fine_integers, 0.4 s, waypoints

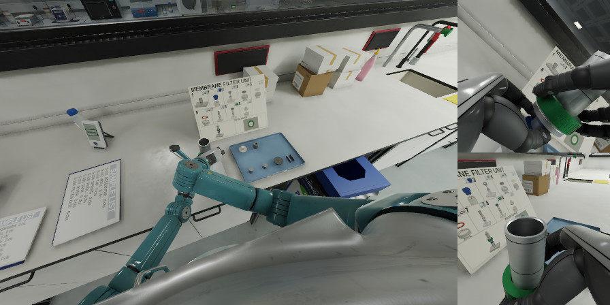R 479 -64 154, 64 12 -76, 19 -98 1, 66, tips 16 3 124, 22 85 125, 5 84 125. L 480 -55 112, 37 -93 -2, -93 -37 -1, 10, tips 16 -29 124, 16 -63 126, 7 -45 65. Base. Camera 92 -24 653, 59 -20 -78, -33 -95 0
47903,-6438,15414,-28832,-2816,-10581,6612,1576,345,12440,2156,8481,12510,451,8435,12524,48015,-5492,11181,15012,-10257,14730,1013,1562,-2899,12410,1554,-6345,12589,661,-4478,6514,0,0,0

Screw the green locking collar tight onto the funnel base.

48215,-6606,15404,-25918,-9386,-9470,7694,1524,104,12443,2154,9200,12505,450,9164,12525,48005,-5522,11212,15019,-10245,14733,0,1757,-3431,12303,1657,-5561,12391,651,-4418,6457,2,-1,0
